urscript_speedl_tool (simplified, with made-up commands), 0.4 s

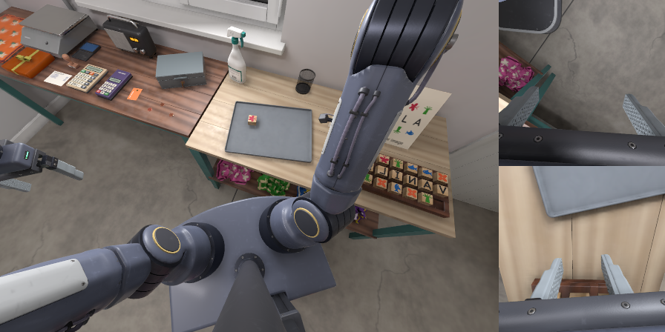R 328 630 362, 1 100 0, 26 0 97, 49. L -478 415 146, 0 100 0, -97 0 -25, 110. Base. Head -14 66. Camera 709, 0 91 41, 100 0 0

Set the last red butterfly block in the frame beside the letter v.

right: speedl(in_tool([0.262, 0.073, 0.003, 0.01, 0.00, -0.10]), a=5)
right: rq_move(141)
left: speedl(in_tool([-0.001, 0.001, 0.001, 0.00, 0.00, 0.00]), a=5)
left: rq_move(0)
set_base([0.000, 0.000, 0.000])
set_head([0.00, 0.00])
